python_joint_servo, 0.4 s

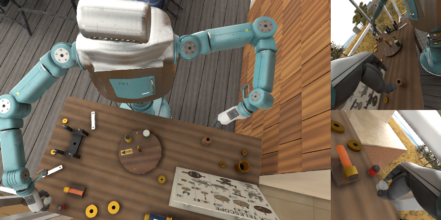R joints 63 58 -69 66 78 -39 -2, 593 -450 61, 0 -1 -100, 99 14 0, 16, tips 16 25 124, 16 69 125, 7 43 65. L joints 57 102 -57 117 128 -61 -64, 335 381 224, 0 -1 -100, -34 94 -1, 29, tips 15 -17 124, 15 -78 125, 6 -43 74. Torso joints 322. Base. Camera 577 82 1122, -34 6 -94, 10 99 2
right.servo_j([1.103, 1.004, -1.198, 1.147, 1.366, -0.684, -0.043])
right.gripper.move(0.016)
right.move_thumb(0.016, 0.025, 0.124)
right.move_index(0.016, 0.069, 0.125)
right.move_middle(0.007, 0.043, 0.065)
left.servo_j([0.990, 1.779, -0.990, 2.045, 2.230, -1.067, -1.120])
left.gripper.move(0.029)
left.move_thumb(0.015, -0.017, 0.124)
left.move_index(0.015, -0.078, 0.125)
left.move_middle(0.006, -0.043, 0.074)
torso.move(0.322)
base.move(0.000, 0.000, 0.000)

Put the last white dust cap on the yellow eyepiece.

right.servo_j([1.136, 1.155, -1.221, 1.528, 1.451, -0.765, -0.138])
right.gripper.move(0.001)
right.move_thumb(0.017, 0.037, 0.122)
right.move_index(0.017, 0.057, 0.123)
right.move_middle(0.007, 0.044, 0.063)
left.servo_j([0.991, 1.779, -0.988, 2.045, 2.230, -1.068, -1.119])
left.gripper.move(0.028)
left.move_index(0.015, -0.077, 0.125)
